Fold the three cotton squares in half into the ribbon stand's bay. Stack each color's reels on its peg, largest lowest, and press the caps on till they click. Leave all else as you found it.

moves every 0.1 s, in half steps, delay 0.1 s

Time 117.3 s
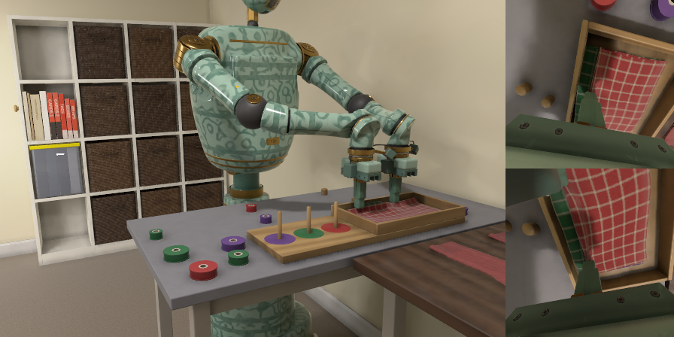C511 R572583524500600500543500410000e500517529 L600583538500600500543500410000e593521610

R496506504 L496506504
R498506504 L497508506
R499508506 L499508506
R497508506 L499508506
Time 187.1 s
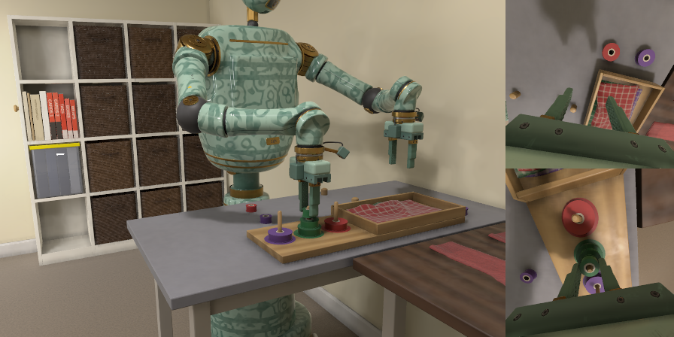C511 R533576491500600500543500410033e463517511 L611561558500600500544500410062e610516631

R500510502
R498510502
R498510500
R500498500
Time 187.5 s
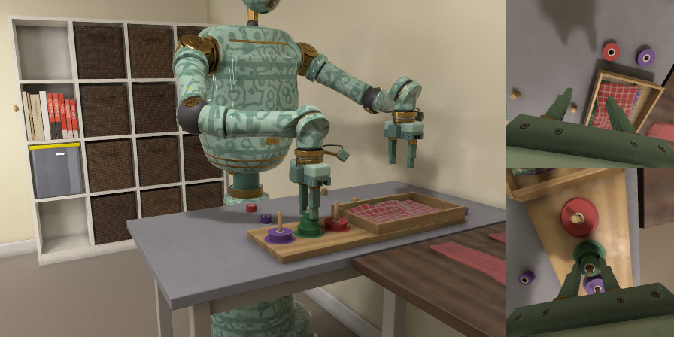C511 R534578491500600500543499410033e464518512 L611561559500600500544500410062e610516631

hold
hold
hold
hold
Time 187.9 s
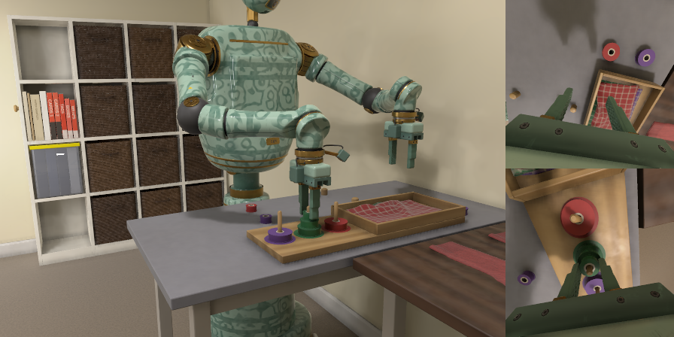C511 R534578491500600500543500410033e464518512 L611561558500600500544500410062e610516631

hold
R498500502500500500517
hold
hold
hold
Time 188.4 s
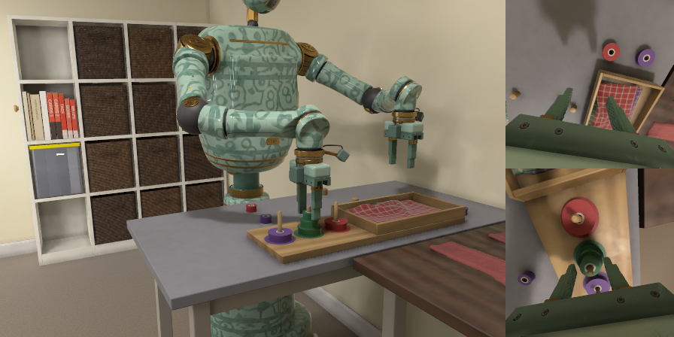C511 R533578491500600500543500410050e464518512 L611561558500600500544500410062e610516631

hold
R500498500
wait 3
R500492500 L504500502
R500482500 L512502501
R498470500 L522504501
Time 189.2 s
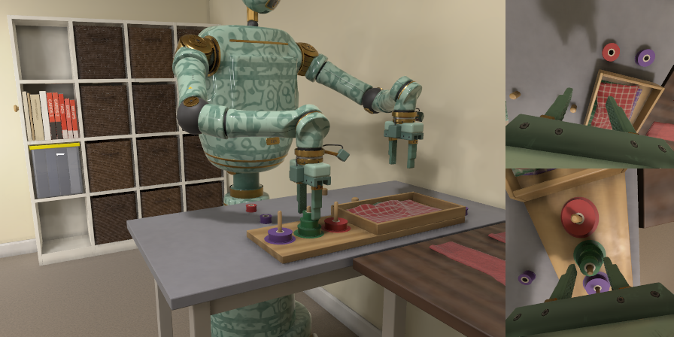C511 R534577491500600500543500410050e464517512 L611561559500600500544500410062e610516631

R498460500502498502500 L529506503
R496456502 L533510504500502500500
R493456505500500500500 L537516504
R481466510 L536522502
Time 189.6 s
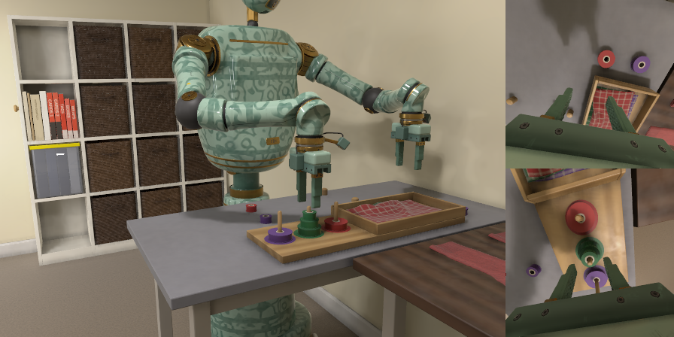C511 R533568491500600500544500410050e462513509 L618563559500600500543501410062e610516631

R470474518 L536528502
R460480521 L536532502
R456484523 L536536502
R454486523 L536538502
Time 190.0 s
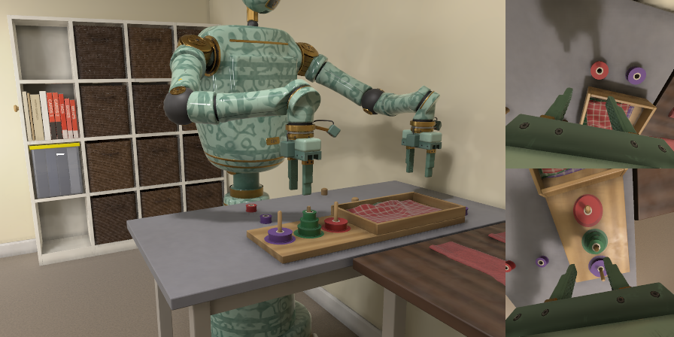C511 R527563494500600500544500410050e455511508 L626569559500600500543501410062e609517630

R458488523 L532534502
R470490518 L524524501
R481494512 L514516500
R489496505 L508508501
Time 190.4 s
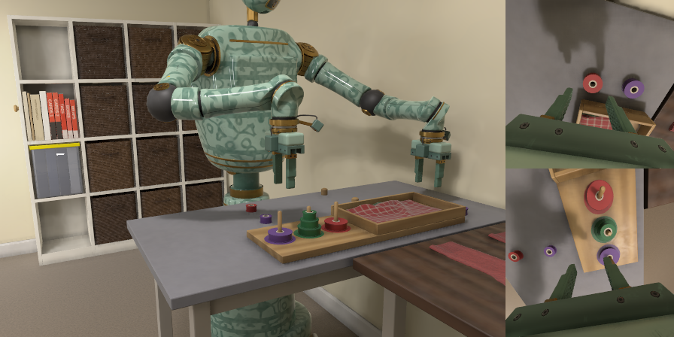C511 R518560499500600500544500410050e445509507 L634577559500600500543500410062e607517626

R496498502
hold
R500500500
L498500500
L500506500
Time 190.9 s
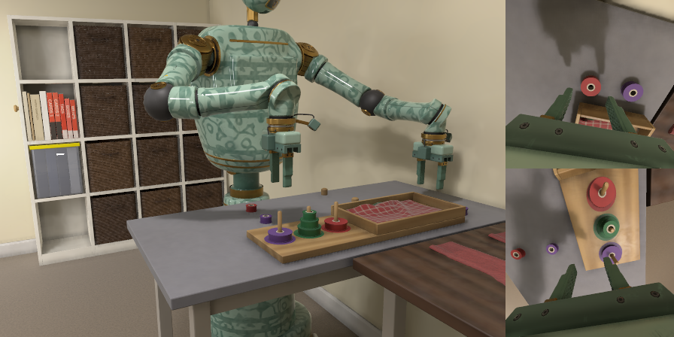C511 R517560500500600500544500410050e445508507 L634577559500600500543500410062e607517627

L500516498
L500526498
L500534498
L500534500
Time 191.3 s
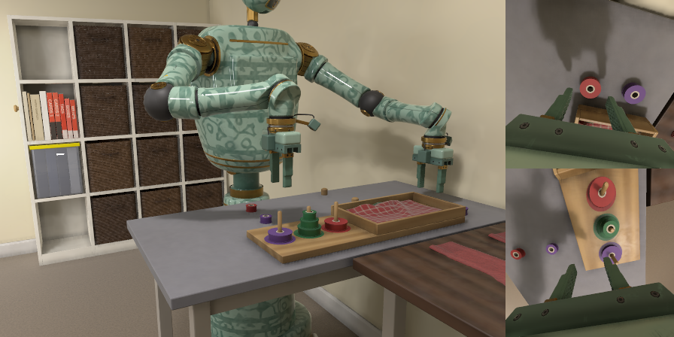C511 R517560499500600500544500410050e445508507 L634581559500600500543500410062e606518625

L498530500
L498528500500500500500
L500526500
L500518500
